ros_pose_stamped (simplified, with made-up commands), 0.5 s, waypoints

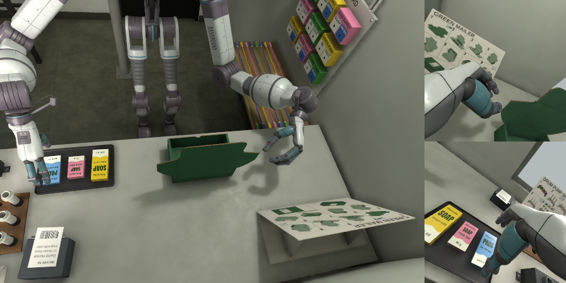R 658 -427 89, 1 0 -100, 100 2 1, 119, tips 21 -13 152, 30 128 154, 6 129 154. L 762 358 189, 25 -85 -47, -96 -28 -1, 24, tips 21 -36 153, 30 -80 154, 6 -80 154. Base. Camera 1132 -73 1005, -46 23 -86, 19 97 16
right_pose: {position: {x: 0.6575, y: -0.4267, z: 0.0886}, orientation: {x: 0.700, y: 0.714, z: 0.001, w: 0.003}}
right_gripper: {position: 0.1190}
right_thumb: {thumb_x: 0.0211, thumb_y: -0.0127, thumb_z: 0.1520}
right_index: {index_x: 0.0297, index_y: 0.1284, index_z: 0.1539}
right_middle: {middle_x: 0.0059, middle_y: 0.1291, middle_z: 0.1544}
left_pose: {position: {x: 0.7625, y: 0.3582, z: 0.1887}, orientation: {x: 0.683, y: -0.516, z: 0.416, w: 0.307}}
left_gripper: {position: 0.0239}
left_thumb: {thumb_x: 0.0214, thumb_y: -0.0359, thumb_z: 0.1528}
left_index: {index_x: 0.0301, index_y: -0.0800, index_z: 0.1544}
left_middle: {middle_x: 0.0057, middle_y: -0.0804, middle_z: 0.1543}
base: {forward: 0.0000, left: 0.0000, turn_left: 0.000}

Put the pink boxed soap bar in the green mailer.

right_pose: {position: {x: 0.6553, y: -0.3650, z: 0.0849}, orientation: {x: 0.708, y: 0.706, z: 0.000, w: 0.001}}
right_gripper: {position: 0.1065}
right_thumb: {thumb_x: 0.0211, thumb_y: -0.0035, thumb_z: 0.1532}
right_index: {index_x: 0.0297, index_y: 0.1214, index_z: 0.1549}
right_middle: {middle_x: 0.0059, middle_y: 0.1229, middle_z: 0.1544}
left_pose: {position: {x: 0.7624, y: 0.3581, z: 0.1888}, orientation: {x: 0.683, y: -0.516, z: 0.416, w: 0.307}}
left_thumb: {thumb_x: 0.0215, thumb_y: -0.0366, thumb_z: 0.1530}
left_index: {index_x: 0.0297, index_y: -0.0800, index_z: 0.1543}
left_middle: {middle_x: 0.0058, middle_y: -0.0800, middle_z: 0.1543}
